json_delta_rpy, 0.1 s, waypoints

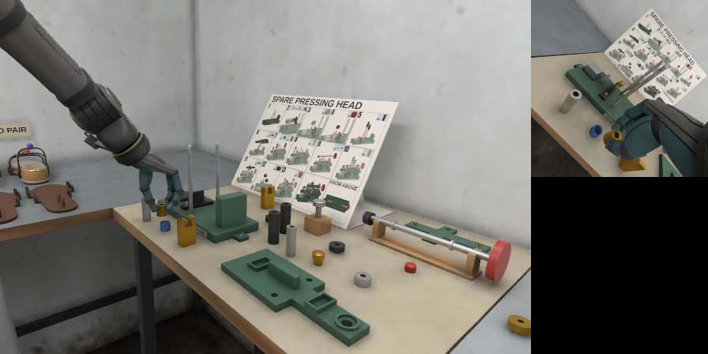R 438 275 882, 0 0 -100, 100 0 0, 13, tips 13 27 104, 17 53 105, 4 52 105. Base. Camera 164 -355 1117, 63 73 -25, 76 -65 3

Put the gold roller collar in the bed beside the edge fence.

{"arm": {"position": {"x": -10.7, "y": 76.5, "z": 29.5}, "rotation": {"roll": -0.4, "pitch": -0.1, "yaw": -0.1}, "grip": 0.00, "thumb": {"thumb_x": 0.6, "thumb_y": 10.8, "thumb_z": -3.6}, "index": {"index_x": -0.5, "index_y": -6.7, "index_z": -2.0}, "middle": {"middle_x": 0.2, "middle_y": -3.9, "middle_z": -1.7}}, "base": {"forward": -0.4, "left": -0.6, "turn_left": 0.0}}
